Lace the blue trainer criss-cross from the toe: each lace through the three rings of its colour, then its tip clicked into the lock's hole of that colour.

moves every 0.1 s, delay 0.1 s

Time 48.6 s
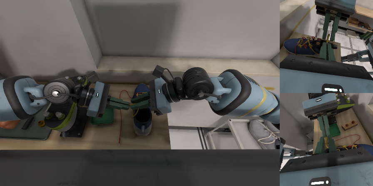C555 R495591301416555503504500600014e613576277 L491594299589545498498500400003e371560270 E500554

hold
hold
hold
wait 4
L500500500499500500511
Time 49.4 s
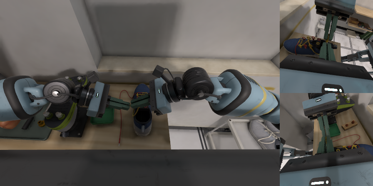C555 R495591301416555503504500600004e613576277 L491594299589545498498500400003e371560270 E500554

hold
hold
hold
L497499500
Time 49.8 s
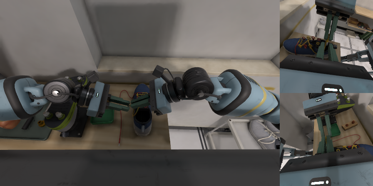C555 R495591301416555503504500600004e613576277 L491594299589545498498499400014e372560270 E500554

L492496500
R500501500500500498500 L487493500
R501502501500500495500 L482490500
R502504503500500490500 L480490500
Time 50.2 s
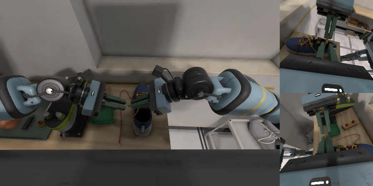C555 R495591301418557503504500600004e612575278 L485592300589545498498499400014e368559266 E500554

R502506504500500486500 L484492500
R503507504500500483500 L491495500
R504506505500500482500 L497498500
R504506505500500483500 L499500500
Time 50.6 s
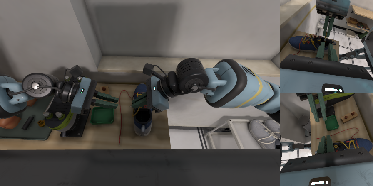C555 R496594303434575503504500600004e606569285 L481589300589545498498499400014e366557262 E500554

R504506504500500483500e481479517
R504505504501500483500
R504505505501499483500
R504506505500500483500
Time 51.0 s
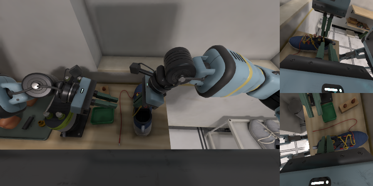C555 R498596305455589502503499600004e598561292 L481590300589545498498499400014e366558262 E500554

R505505505500500482500
R505504504500500482500
R504504504500500483500
R504504505500500483500
